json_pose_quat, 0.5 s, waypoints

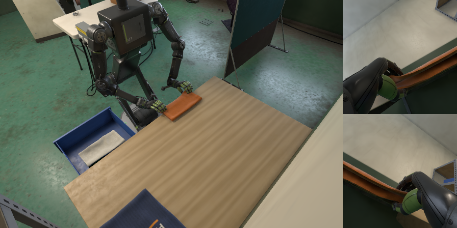R 467 -111 803, 95 15 -26, 27 0 96, 33, tips 15 21 125, 21 69 125, 4 69 126, -12 70 121, -27 72 109. L 466 111 804, 95 -15 -27, -27 1 -96, 33, tips 15 -22 124, 21 -70 126, 4 -69 125, -13 -69 122, -28 -71 109. Base. Camera 1214 -682 1849, -50 42 -76, 68 73 -5
{"right": {"position": [0.467, -0.111, 0.803], "rotation": [0.384, 0.530, 0.592, 0.470], "gripper": 0.033, "thumb": [0.015, 0.021, 0.125], "index": [0.021, 0.069, 0.125], "middle": [0.004, 0.069, 0.126], "ring": [-0.012, 0.070, 0.121], "little": [-0.027, 0.072, 0.109]}, "left": {"position": [0.466, 0.111, 0.804], "rotation": [0.386, -0.529, 0.595, -0.466], "gripper": 0.033, "thumb": [0.015, -0.022, 0.124], "index": [0.021, -0.070, 0.126], "middle": [0.004, -0.069, 0.125], "ring": [-0.013, -0.069, 0.122], "little": [-0.028, -0.071, 0.109]}, "base": [0.000, 0.000, 0.000]}

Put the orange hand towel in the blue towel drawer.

{"right": {"position": [0.465, -0.111, 0.807], "gripper": 0.015, "thumb": [0.015, 0.030, 0.125], "index": [0.021, 0.059, 0.126], "middle": [0.004, 0.058, 0.126], "ring": [-0.012, 0.062, 0.121], "little": [-0.028, 0.063, 0.109]}, "left": {"position": [0.463, 0.110, 0.807], "gripper": 0.015, "thumb": [0.015, -0.029, 0.124], "index": [0.021, -0.057, 0.125], "middle": [0.004, -0.059, 0.125], "ring": [-0.013, -0.058, 0.122], "little": [-0.028, -0.061, 0.109]}}
